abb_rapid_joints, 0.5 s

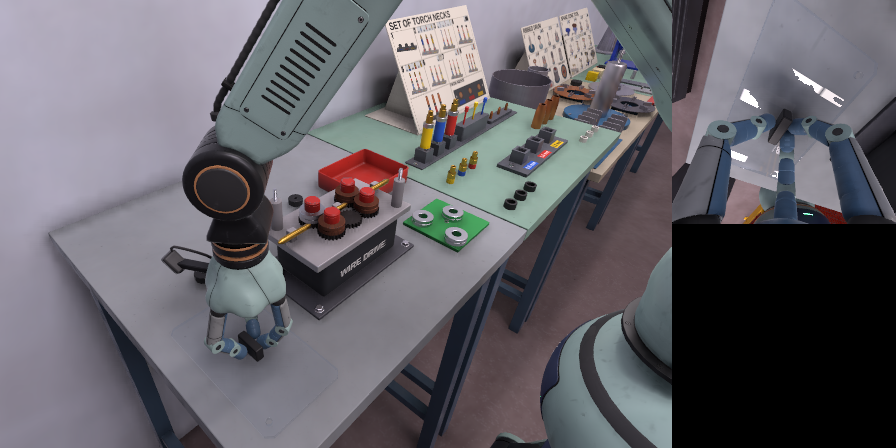R joints -37 35 106 -7 34 133, 377 296 23, 1 0 -100, -1 -100 0, 14, tips 0 -20 146, 10 9 143, -7 9 146. Torso joints 292. Base. Camera 68 484 467, 54 -60 -59, -73 -68 3
MoveAbsJ [-36.9,34.7,106.2,-7.4,33.5,133.1], vmax, fine, tool0;
g_MoveTo 13.7;
Set_thumb [0.0,-19.9,145.8];
Set_index [10.0,8.7,143.4];
Set_middle [-7.2,8.7,145.9];
Set_torso [291.7];
Set_base [0.0,0.0,0.0];

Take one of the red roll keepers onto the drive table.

MoveAbsJ [-36.1,27.7,106.5,-6.2,40.0,126.5], vmax, fine, tool0;
g_MoveTo 35.7;
Set_thumb [0.0,-25.9,146.0];
Set_index [22.1,13.0,146.0];
Set_middle [-23.2,13.5,145.9];
Set_base [-0.1,0.1,0.0];
